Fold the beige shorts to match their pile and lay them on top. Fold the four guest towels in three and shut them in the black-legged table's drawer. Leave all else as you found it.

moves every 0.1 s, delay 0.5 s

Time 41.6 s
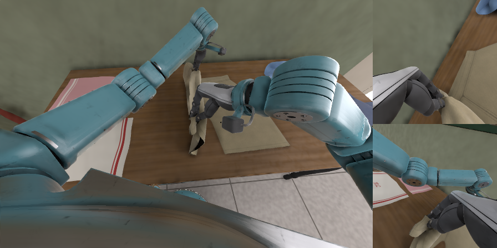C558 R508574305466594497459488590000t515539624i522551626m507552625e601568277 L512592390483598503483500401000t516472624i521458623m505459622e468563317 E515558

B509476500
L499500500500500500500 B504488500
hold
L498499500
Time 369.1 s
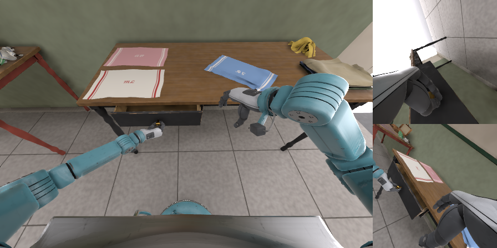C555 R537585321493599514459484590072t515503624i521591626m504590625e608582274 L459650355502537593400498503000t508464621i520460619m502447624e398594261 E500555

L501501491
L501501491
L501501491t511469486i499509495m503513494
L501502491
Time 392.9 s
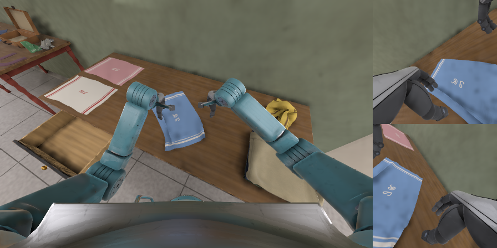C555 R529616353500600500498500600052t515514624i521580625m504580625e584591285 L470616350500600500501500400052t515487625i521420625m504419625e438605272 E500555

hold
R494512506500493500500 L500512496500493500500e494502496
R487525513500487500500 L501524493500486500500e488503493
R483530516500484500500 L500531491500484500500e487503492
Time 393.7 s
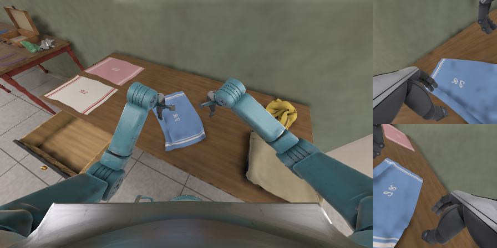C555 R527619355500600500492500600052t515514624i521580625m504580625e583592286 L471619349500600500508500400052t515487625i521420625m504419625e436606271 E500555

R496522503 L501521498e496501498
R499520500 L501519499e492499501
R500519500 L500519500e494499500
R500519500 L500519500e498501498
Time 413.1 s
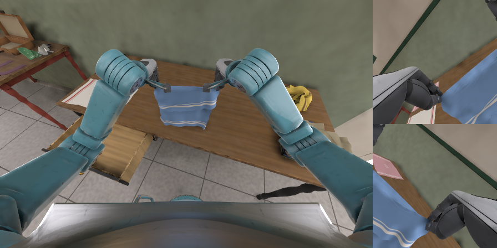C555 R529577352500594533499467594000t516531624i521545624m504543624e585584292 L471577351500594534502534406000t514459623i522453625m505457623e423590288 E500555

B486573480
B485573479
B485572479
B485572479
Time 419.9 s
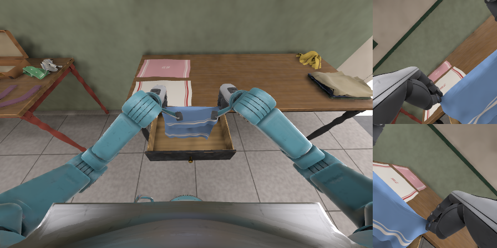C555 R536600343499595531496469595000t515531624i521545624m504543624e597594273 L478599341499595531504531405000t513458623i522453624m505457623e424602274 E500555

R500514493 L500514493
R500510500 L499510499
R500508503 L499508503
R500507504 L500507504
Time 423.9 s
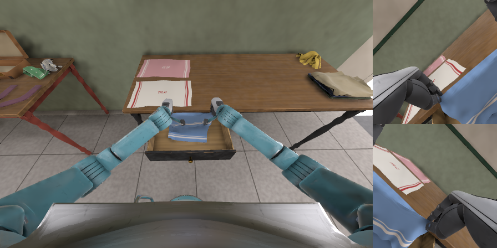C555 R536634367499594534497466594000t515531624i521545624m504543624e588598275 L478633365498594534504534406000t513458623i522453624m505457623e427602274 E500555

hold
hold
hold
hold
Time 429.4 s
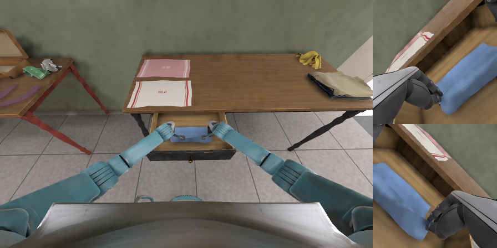C555 R537671352500600499496501600000t515531624i521545624m504543624e581602272 L478671349500600498504498400000t513458623i522453625m505457623e433605271 E500555

R501496504502499500500 L500496503502500500500
R501489509505499500500e505497502 L500489509506500500500
R500483513508500500500e506497502 L499483513508501500500
R500481514509500500500 L499481514509501500500
R500482514509500500500 L499481514510500501500
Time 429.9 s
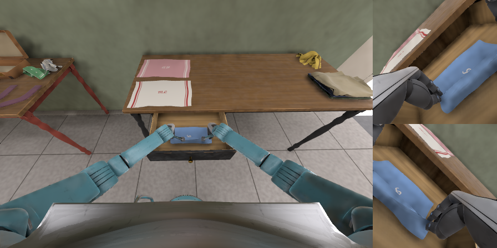C555 R537673350500600497496503600000t515531624i521545624m504543624e581602272 L478673348500600497504497400000t513458623i522453625m505457623e432605271 E500555

R501482514509500500500 L500482514510500501500
R501483514510500500500 L500483515510500500500
R500485516511500500500 L499485516510500500500
R500487517511500501500 L499486517511500501500
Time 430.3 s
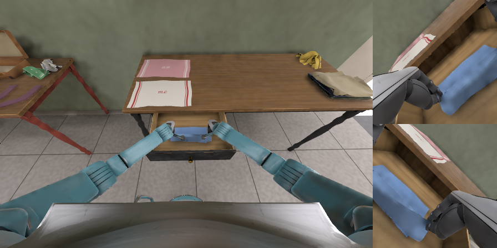C555 R536667355500600507496493600000t515531624i521545624m504543624e583601273 L478667353500600507503507400000t513458623i522453625m505457623e431605271 E500555

R500487517511500501500 L500487518511500501500
R501487517511500500500 L500487518511500500500
R500487517511500500500 L500487517512500500500
R500489517511500500500 L499489516511500500500
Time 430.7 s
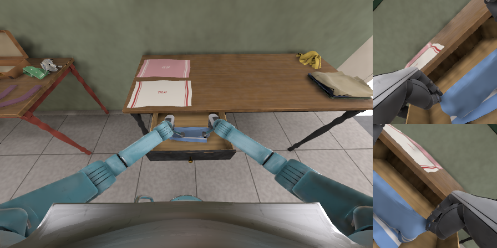C555 R536659362499598521496479598000t515531624i521545624m504543624e583602273 L478659360499598521504521402000t513458623i522453625m505457623e431605271 E500555

R500493514509500500500 L499494514509500500500
R501497512507500500500 L499497513507500500500
R501498512507500500500 L500498511506500500500
R501498512507500500500 L500498511506500500500
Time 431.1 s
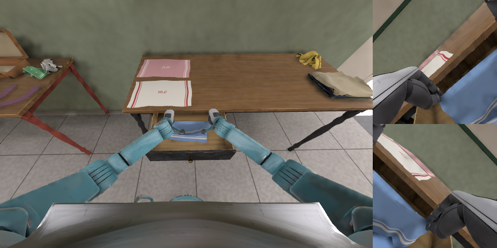C555 R536654370499593536496464593000t515531624i521545624m504543623e581602273 L478654368498593537504537407000t513458623i522453625m505457623e432604272 E500555

R500498512506500500500 L500498511507500500500
R500501509505500500500 L499501509506500500500
R501507504504500500500 L500507504504500500500
R501511499503500500500 L499511500503500500500
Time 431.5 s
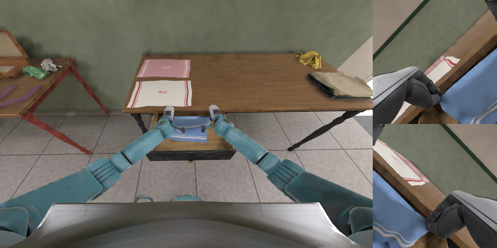C555 R536651376498588547496453588000t515531624i521545624m504543623e578603273 L477651374498588547503547412000t513458623i522453625m505457623e435604273 E500555

R500512498503500500500 L499512498503500500500
R500512499503500500500 L500512498
R501512499503500500500 L500513499502500500500
R501512499 L500513499503500500500
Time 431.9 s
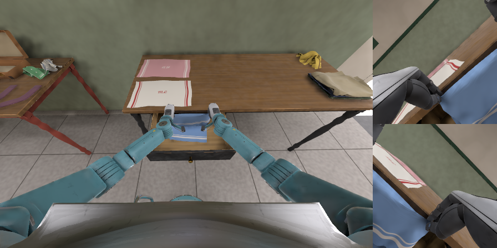C555 R536652380498585553496447585000t515531624i521545624m504543623e573604273 L477652378498584553503554416000t513458623i522453625m505457623e438603274 E500555

R500513498502500500500 L500512499
R500509499502500500500 L499509499502500500500
R500505499
hold
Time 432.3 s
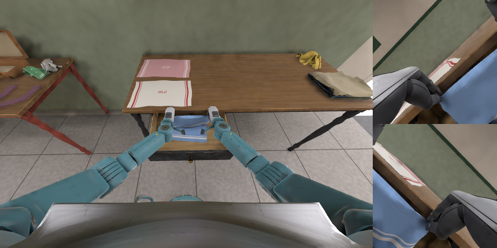C555 R536657380498582557496443582000t515531624i521545624m504543623e569605272 L477657377498583556503556417000t513458623i522453625m505457623e441604274 E500555

hold
hold
L500500499499500500500
R501499496497501500500e505501497 L500501495496500500500
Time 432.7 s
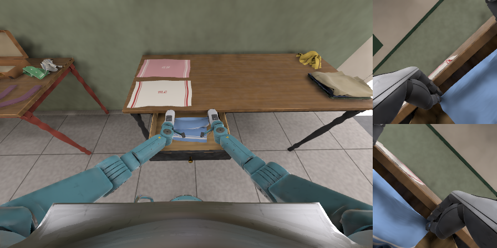C555 R536661379498581558496442581000t515531624i521545624m504543623e566606272 L477661377498581559503559419000t513458623i522453625m505457623e443603275 E500555

R501499491493501500500e509502493 L500500491493500500500
R501499489491500500500e511502493 L499499489491500500500
R501499489491500500500e513500496 L499500488490500500500
R500500489491500500500e514499499 L499500489490500500500
R500501488490500499500e514498501 L500501489490500500500
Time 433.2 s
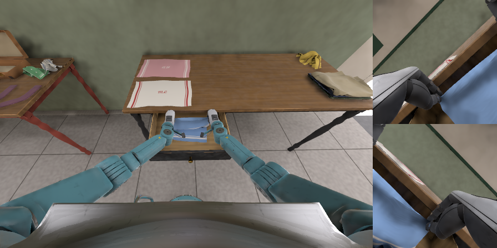C555 R536661379498581558496442581000t515531624i521545624m504543623e567606271 L478661377498582558503558418000t513458623i522453625m505457623e443604274 E500555

R500504488490499499500 L500504488491500500500
R500507488490499500500 L500507487491501499500
R500509488490500500500 L500509487490500499500
R500509488490500499500 L500509488490500500500
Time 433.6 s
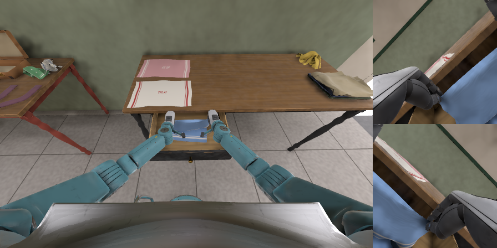C555 R537661374498588547497452588000t515531624i521545624m504543623e572606269 L478661372498588547503547412000t513458623i522453625m505457623e439605271 E500555

R501509488490500499500 L500509488490500500500
R501509488491500500500 L500508488490500500500
R500510488491500500500 L500510489491500500500
R500511489491500500500 L499511489492500500500
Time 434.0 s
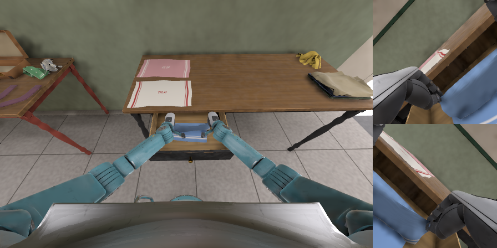C555 R536663368498594534496466594000t515531624i521545624m504543623e576605270 L478663366499594534503534406000t514458623i522453625m505457623e436606270 E500555

R501511490492500500500 L500511489492500499500
R501511490492500500500 L500512489492500500500
R501511489492500499500 L500512489492500500500
R500511489492500499500 L500511490492500500500
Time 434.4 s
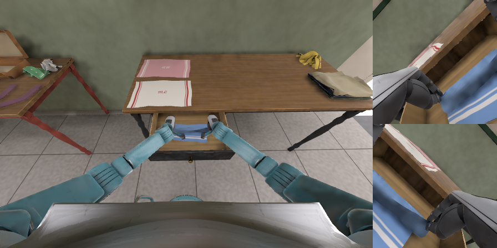C555 R536667363499598521496479598000t515531624i521545624m504543623e578604271 L478667360499598520504520402000t514458623i522453625m505457623e436606270 E500555

R500511490493500500500 L499510491493500500500
R500510492494500500500 L499510493494500500500
R501510493494500500500 L500510493494500500500
R500510493494500500500 L500509493494500500500
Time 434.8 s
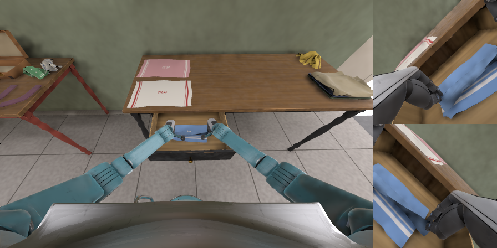C555 R537672358499600510496490599000t515531624i521545624m504543623e578604272 L478672355499600509504509401000t514457623i522453625m505457623e436606270 E500555

R500510493494500500500 L499510493494500500500
R500509494495500500500 L499509494494500500500
R501505496497500500500 L500506496
R501502499
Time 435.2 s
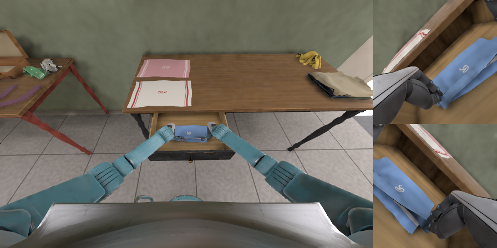C555 R537676353500600500496500600000t515531624i521544624m504543623e577604272 L478677351500600500504500400000t514457623i522453625m505456623e437605271 E500555

hold
hold
R500500500
R500496502502500499500 L499497502502500500500
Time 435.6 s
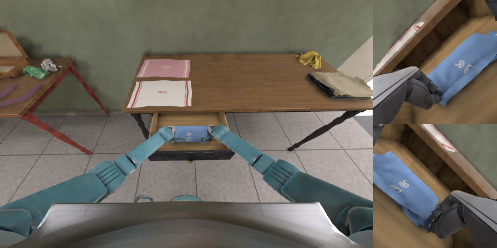C555 R537681350500600492496508600000t515531624i521544624m504543623e575604273 L478681348500600491504492400000t514457623i522453625m505456623e439605272 E500555

R499490506505500500500 L499490506505500500500
R499486509507500500500 L498486509508500500500
R499485510508500500500 L498484510509500500500
R499485510509500500500 L498485511509500500500e492500499
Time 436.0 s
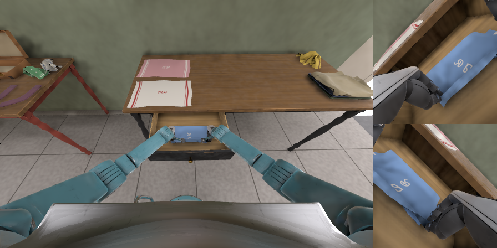C555 R537681350500600492496508600000t515531624i521544624m504543623e575604273 L478681348500600491504491400000t514457623i522453625m505456623e439605272 E500555

R499485510509500500500 L499484511509500500500
R499485511509500500500 L499484511509500500500
R499485511509500500500 L498485510509500500500
R499485511508500500500e503499500 L498485511509500500500
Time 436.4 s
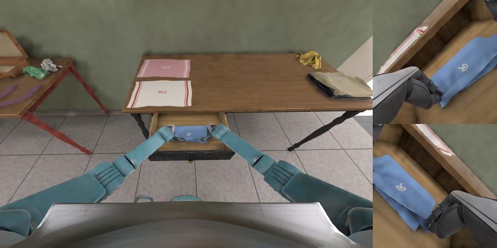C555 R536676354500600501496499600000t515531624i521544624m504543623e576604272 L477676351500600501504501400000t514457623i522453625m505456623e436606270 E500555

R499485512507500500500 L498485512508500501500
R498485514507500500500 L498485514507500501500
R498485514508500500500 L498485514507500500500
R498485514508500500500 L498485514507500500500
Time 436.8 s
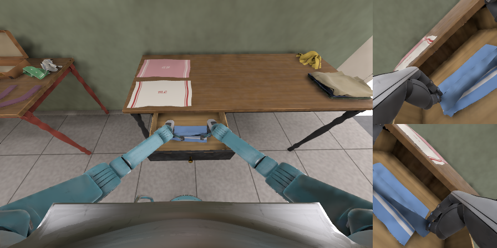C555 R536669359500599514496486599000t515531624i521545624m504543623e577605271 L477669357500599514504514401000t514458623i522453625m505457623e434606270 E500555

R498485513507500500500 L498485514508500500500
R499484514507500500500 L498485514508500500500
R499485514507500501500 L498485514507500500500
R499488513507500500500 L498487513507500500500
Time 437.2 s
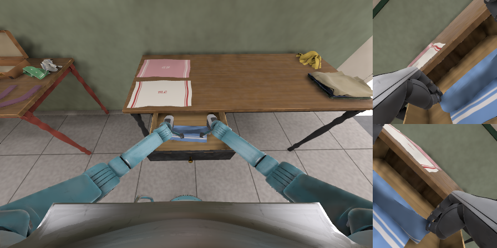C555 R535663365500597525497475597000t515531624i521545624m504543623e577604271 L476663362499597525504525403000t514458623i522453625m505457623e434606270 E500555

R499492511506499500500 L499491511506500500500
R499494511505500500500 L499495510505500500500
R500495511505500500500 L499495511505500500500
R499495511505500500500 L498495511505500500500
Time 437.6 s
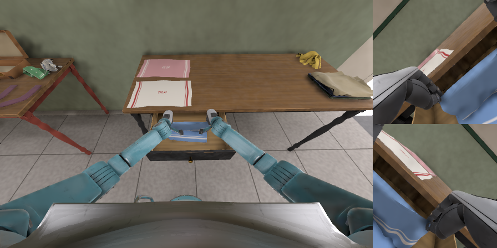C555 R534656371499594534497466594000t515531624i521545624m504543623e576604273 L475656369499594535504535406000t514458623i522453625m505457623e434605271 E500555

R500495511505500500500 L499495511505500500500
R500499508505500500500 L499499508504500500500
R500506503 L500506504503500500500
R500512499502500500500 L499512500502500500500
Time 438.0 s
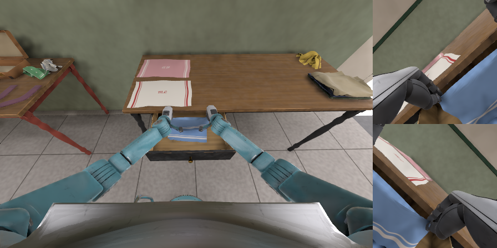C555 R533653376499591542497458591000t515531624i521545624m504543623e573604274 L475653374499591542504542409000t514458623i522453625m505457623e435604273 E500555

R500513499 L499514498502500500500
R500514499502500500500 L499513498502500500500
R501513499502500500500 L500513499502500500500
R500512499 L500512499
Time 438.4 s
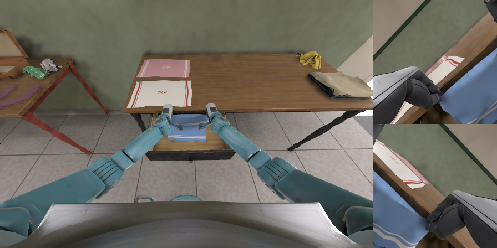C555 R533653379499588547496453588000t515531624i521545624m504543623e571604274 L475653377498588547503547412000t514458623i522453625m505457623e437604274 E500555

R500510499 L500510499
R500508499 L500508500
R501508499 L500508500
R501508500 L500508499
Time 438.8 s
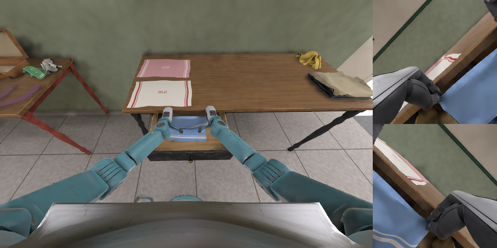C555 R533658379499587549497451587000t515531624i521545624m504543623e567605273 L474659377498587549503549413000t514458623i522453625m505457623e440604273 E500555

R500508500 L500508499
R500506500 L500506500
hold
hold
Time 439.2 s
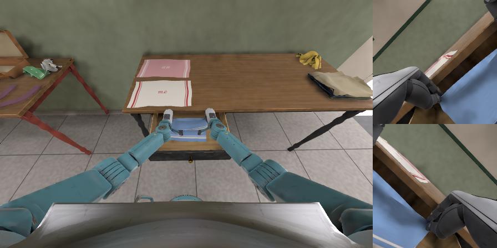C555 R533662379499587549497451587000t515531624i521545624m504543623e564605273 L475662377498587550503550413000t514458623i522453625m505457623e442604274 E500555

R500500500
L499500500
hold
R500501499 L499500499
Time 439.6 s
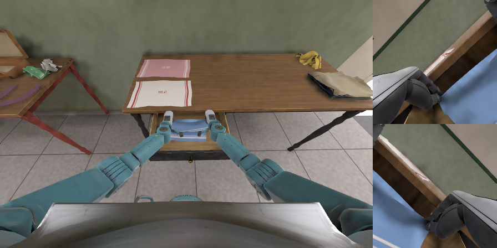C555 R533665379499587549497451587000t515531624i521545624m504543623e562605274 L475665377498587550503550413000t514458623i522453625m505457623e444603275 E500555

R501503496498500500500 L499502496498500500500
R501505492495500500500 L499505492495500500500
R501506490494500500500 L499507490494500499500
R500507489494500500500 L499507490494500499500
R500507490494500500500 L499506490494500500500
R500507490494499500500 L500507489493500500500
R501508488493500500500 L500508488493500500500
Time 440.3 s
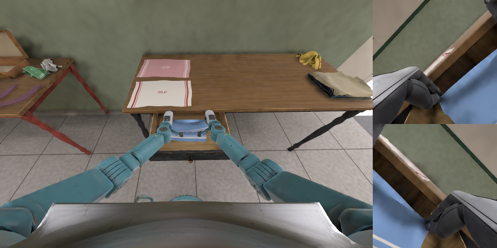C555 R533666378498588548497452588000t515531624i521545624m504543623e563605273 L474665375498588548503548412000t514458623i522453625m505457623e443604274 E500555

R500509487492500500500 L500509488493500500500
R501510487492500499500 L500510488492500500500e493500500
R501510488492500499500 L500510488492500499500e493499501
R500511488492500500500 L499510488492500499500e495500499
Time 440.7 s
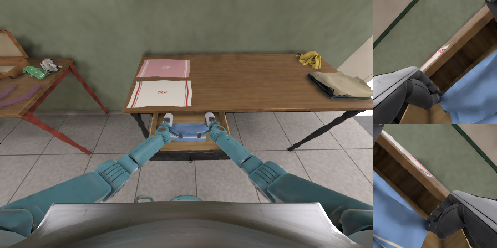C555 R533668373498592540497460592000t515531624i521545624m504543623e566606272 L474668371499592540504540408000t514458623i522453625m505457623e441605271 E500555

R500510488492500500500 L499510487492500500500
R501509488492500500500 L500509488492500500500
R501508489493499500500 L500508489493500500500
R500508489494500500500 L500508489493500500500
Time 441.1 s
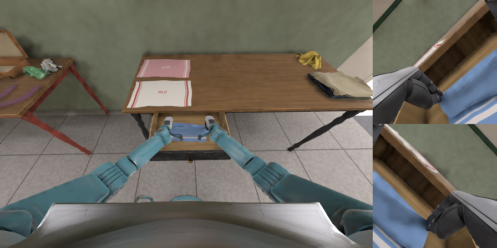C555 R533672367499596530496470595000t515531624i521545624m504543623e569606271 L475672365499596529504529405000t514458623i522453625m505457623e439606271 E500555

R500509489494500499500 L500509489493500500500
R500509489493500499500 L499509489494500500500
R500508491494500500500 L499508490494500500500
R501505494496500500500e504498503 L500505494
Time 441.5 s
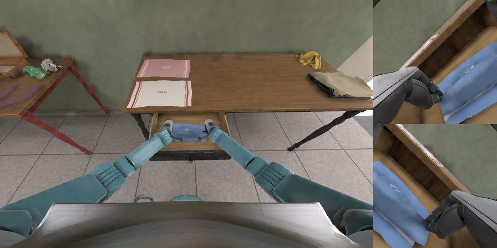C555 R533677362499598519497481598000t515531624i521545624m504543623e570605271 L475677360500598519504519402000t514457623i522453625m505457623e438606270 E500555

L500502498
hold
hold
hold
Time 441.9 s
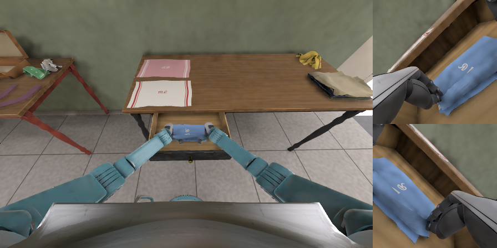C555 R533680357500600510496490599000t515531624i521544624m504543623e570606271 L475680355500600510504510401000t514457623i522453625m505456623e438606270 E500555

R500501499 L499501499499500500500
R500502498498500500500 L499502498498500500500
R500503496 L499503497498500500500
R501504496498500500500 L500504496497500500500
R501505495497500500500 L500504495
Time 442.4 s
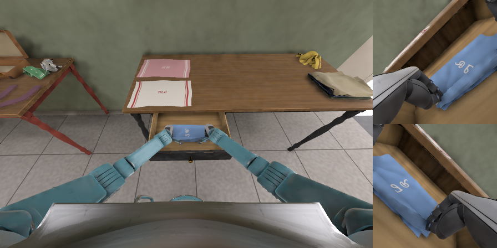C555 R533681356500600507496493600000t515531624i521544624m504543623e571605272 L475681354500600508504508400000t514457623i522453625m505456623e438606270 E500555

R501504496 L500504496498501500500
R501504496498500499500 L500504496497501500500
R501504496498500499500 L500504496497500500500
R500504496497500500500 L500504496497500500500
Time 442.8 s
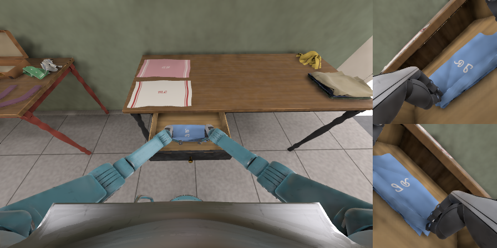C555 R533682354500600505496495600000t515531624i521544624m504543623e571605272 L475682352500600504504504400000t514457623i522453625m505456623e438606270 E500555

R500504497 L499504496
R500504498498499500500 L499504497498500500500
R500504497498499500500 L499504497
R501504497498500500500 L500504497498500500500
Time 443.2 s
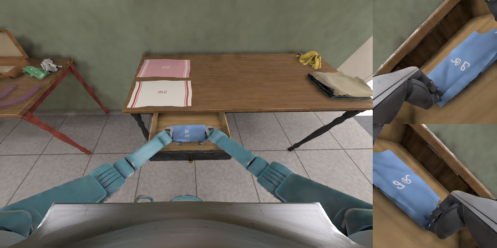C555 R534684352500600502496498600000t515531624i521544624m504543623e571605272 L475684350500600501504501400000t514457623i522453625m505456623e438606270 E500555

R500500500500500500500 L500500500500500500500
R500499501500500500500 L499500501500500500500
hold
hold
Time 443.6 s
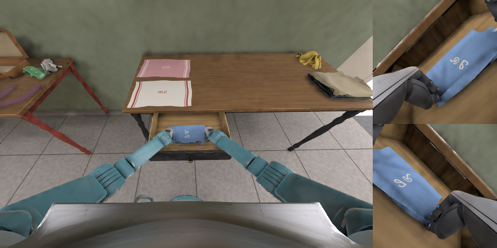C555 R533685351500600499496501600000t515531624i521544624m504543623e570605272 L475685349501600499504499400000t514457623i522453625m505456623e438606270 E500555

L500500500
hold
Rt504536484
R501500500499500500500t504532487i498483490m501496496 L500500500499500501500t505473486i496520489m500505497
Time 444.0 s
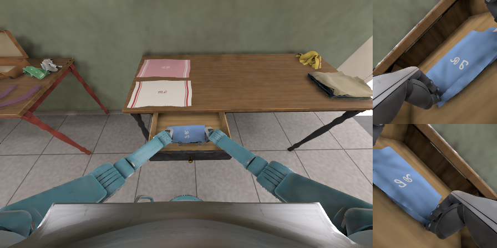C555 R533685351500600498496502600000t515531624i521544623m504543623e571605272 L475685349501600498504498400000t514457623i522453625m505456623e438606270 E500555

R501499499t502515496i500501499m500510501 L500498499t503493496i499503497m499490501
R501498497t500496500i500519502m500522502 L500498497t502515502i500482502m499475505
R501499495t500490501i500522502m500525503 L500498496t502523502i500480501m500479502
R500499496t500486501i500523500m500520500 L500499495t503524502i498478499m501484501
R499498496500500500500t500491501i500513500m500510500 L500499495t501512501i497483498m502488499
R499498496t500497500i500505500m500503500 L500498496t500503500i497488498m501493500
R500498496 L500498497t500499500
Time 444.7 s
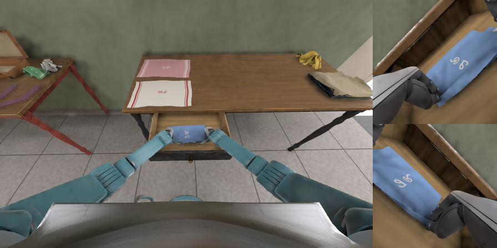C555 R534685351500600497496503600000t515533623i521548624m504549624e571605272 L475684349500600497504497400000t513456622i522450625m503452623e438606269 E500555

R500497498 L501498498
R500497499 L500497499i501500500m500501500
R500498499 L500497499i501502501
Li501504501m500501500
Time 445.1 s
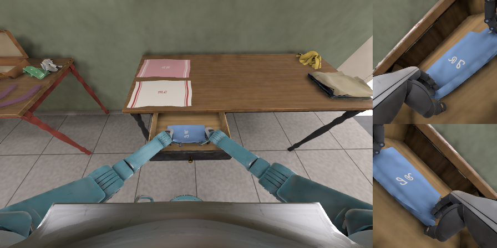C555 R534684349500600498496502600035t515522624i521572625m504572625e573606270 L475684347500600497504497400037t515479625i520425624m504429625e437607268 E500555

Li501505501
Li501506501
hold
hold
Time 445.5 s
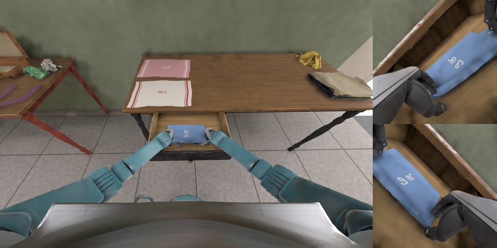C555 R534683348500600497496503600035t515522624i521571626m504572626e574606269 L475683346500600497504497400039t515478624i520421624m504428625e436607267 E500555

hold
R499499500
R499496500 L500496500
R499493500501500500500 L500493500501499500500
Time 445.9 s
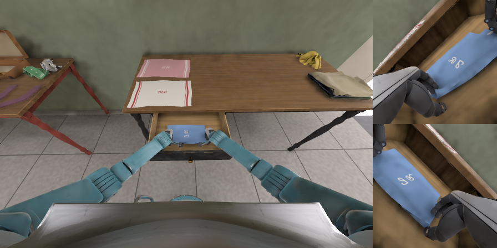C555 R534683348500600497496503600035t515522624i521571626m504572626e574606269 L475683346500600497504497400035t515478624i521427625m504428625e436608267 E500555

R500491500 L500491500
R500491500501500500500 L500491500501500500500
R500491500501500500500 L500491500501500500500
R500490500502500500500 L500491500501500500500
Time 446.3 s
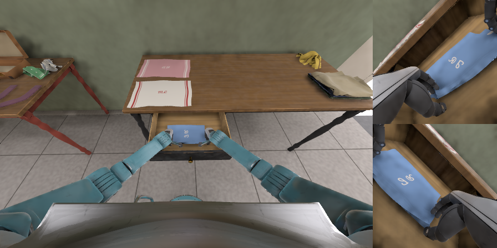C555 R534682348500600497496503600035t515522624i521571626m504572626e574606269 L475682346500600497504497400035t515478624i521429626m504428625e435608267 E500555

R501485501502500500500 L499486501502500500500
R502480503503500500500 L498480503503500500500
R502477505503500500500 L497477504503500501500
R503477505503500500500 L497476505503500501500
